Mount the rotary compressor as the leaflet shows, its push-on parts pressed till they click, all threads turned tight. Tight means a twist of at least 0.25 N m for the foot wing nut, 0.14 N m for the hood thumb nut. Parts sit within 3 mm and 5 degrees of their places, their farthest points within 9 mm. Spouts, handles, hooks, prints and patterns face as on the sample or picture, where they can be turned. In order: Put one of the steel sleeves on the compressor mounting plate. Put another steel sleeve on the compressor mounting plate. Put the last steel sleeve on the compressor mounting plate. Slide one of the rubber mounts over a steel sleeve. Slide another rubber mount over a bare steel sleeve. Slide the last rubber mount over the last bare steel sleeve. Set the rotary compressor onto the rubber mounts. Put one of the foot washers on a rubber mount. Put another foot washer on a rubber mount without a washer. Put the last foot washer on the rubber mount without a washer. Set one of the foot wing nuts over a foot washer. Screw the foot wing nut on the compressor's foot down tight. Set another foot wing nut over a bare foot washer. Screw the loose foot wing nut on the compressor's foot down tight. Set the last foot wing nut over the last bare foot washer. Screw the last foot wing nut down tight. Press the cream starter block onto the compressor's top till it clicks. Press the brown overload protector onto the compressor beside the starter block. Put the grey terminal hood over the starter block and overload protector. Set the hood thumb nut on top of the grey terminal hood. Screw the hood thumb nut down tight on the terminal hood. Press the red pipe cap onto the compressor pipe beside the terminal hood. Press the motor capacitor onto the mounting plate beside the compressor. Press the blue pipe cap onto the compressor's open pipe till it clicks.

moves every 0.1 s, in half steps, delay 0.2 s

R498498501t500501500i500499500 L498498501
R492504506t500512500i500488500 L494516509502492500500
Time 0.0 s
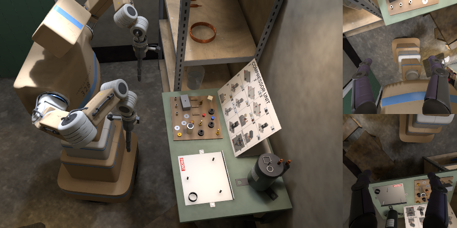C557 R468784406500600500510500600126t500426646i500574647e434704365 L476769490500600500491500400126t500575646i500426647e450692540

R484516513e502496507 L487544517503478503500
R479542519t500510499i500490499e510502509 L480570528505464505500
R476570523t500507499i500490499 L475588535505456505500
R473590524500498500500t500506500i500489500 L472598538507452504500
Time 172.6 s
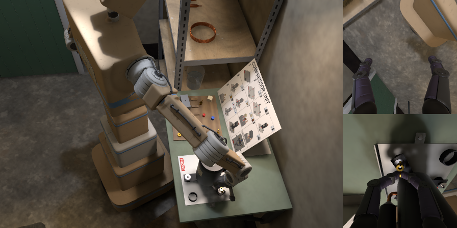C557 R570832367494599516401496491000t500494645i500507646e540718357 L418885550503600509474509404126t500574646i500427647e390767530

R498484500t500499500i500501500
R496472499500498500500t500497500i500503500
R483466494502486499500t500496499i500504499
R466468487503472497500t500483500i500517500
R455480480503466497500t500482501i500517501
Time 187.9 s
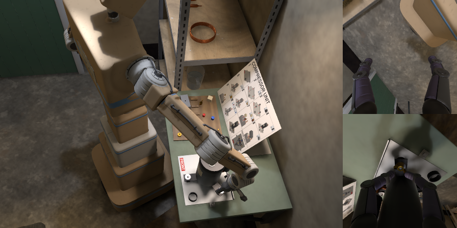C557 R571829363488598518417500444025t500479646i500520647e541719359 L419885550503600509474509404126t500574646i500427647e390767529

R506468508500502500500t500504499i500495499
R518440517500504500500t500516494i500478491
R533424531500508500500t500507498i500490497
R543416542501512502500t500515494i500478490
R549416550503514503500t500493503i500510505
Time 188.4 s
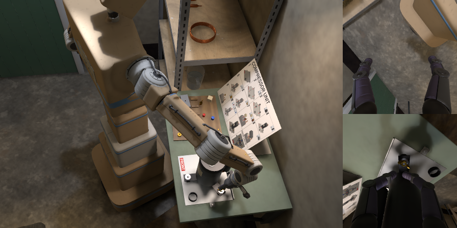C557 R575819366488598518415500447000t500490643i500506642e541714357 L418885550503600509474509404126t500574646i500427647e390767529

R551422552501514502500
R555424559501514502500t500492503
R554434565503514505500
R551452577505516505500
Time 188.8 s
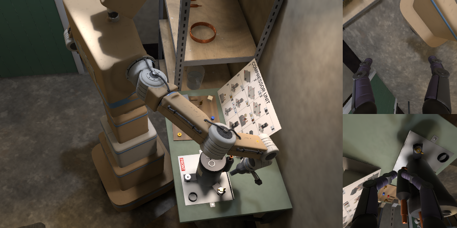C557 R588801379489597522410499457015t500483646i500515646e546709362 L419885550503600509474509404126t500574646i500427647e390767529

R542478585505516503500
R521516588504514501500i500501500
R499550584504512501500
R480566578502510500500
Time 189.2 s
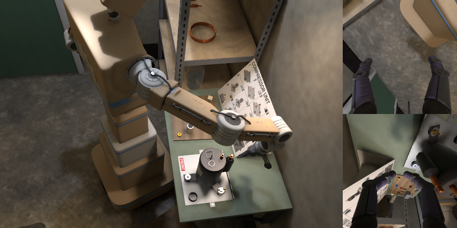C557 R596798395489596525406498466017t500483646i500516647e554710373 L419885550503600508474509404126t500574646i500427647e390767529

R469570573500510500500
R461566573498512500500
R456562575496514499500e498532510
R453556581496516499500e500530516
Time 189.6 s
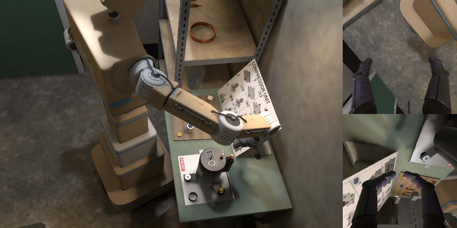C557 R591813411490596526404497474018t500483646i500517647e554718376 L419885550503600509474509404126t500574646i500427647e389767529

R452552583496518499500
R452546583494518499500
R457540580495516497500
R465530574497512497500
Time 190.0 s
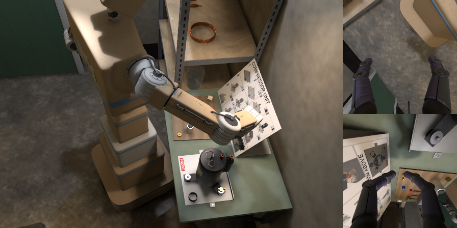C557 R580827430494597522401497487018t500483646i500517647e554725381 L419885550503600509474509404126t500574646i500427647e390767529

R472524563497510497500
R481518551497508495500
R485512542499506496500
R492504523
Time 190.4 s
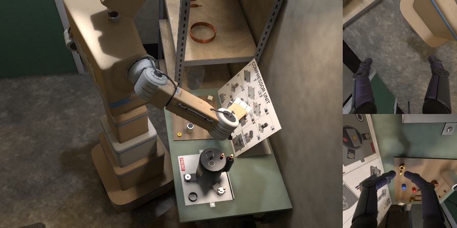C557 R575832443498598521400499494018t500483646i500517647e554732389 L419885550503600508474509404126t500574646i500427647e390767529

R496500507500500498500
hold
hold
hold
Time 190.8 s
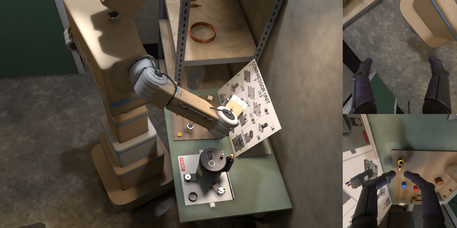C557 R575833445499598521400500495018t500483646i500517647e554733391 L418885550503600508474509404126t500574646i500427647e389767529

hold
hold
R499496498
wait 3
Re505492505
Re512482509
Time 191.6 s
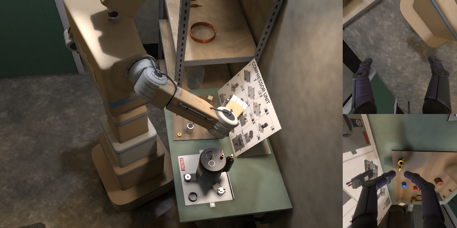C557 R575832444499598521400500495018t500483646i500517647e554733390 L419885550503600508474509404126t500574646i500427647e390767529

Re515474514
Re514474516
Re514472516
Re514474518
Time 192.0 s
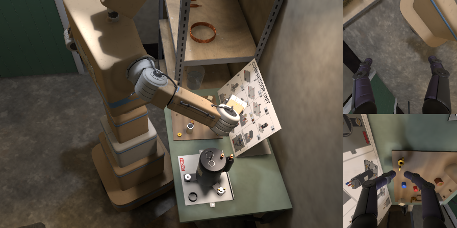C557 R575832445499598521400500495018t500483646i500517647e557728393 L418885550503600508474509404126t500574646i500427647e390767529

Re512478518
hold
R498498500
hold
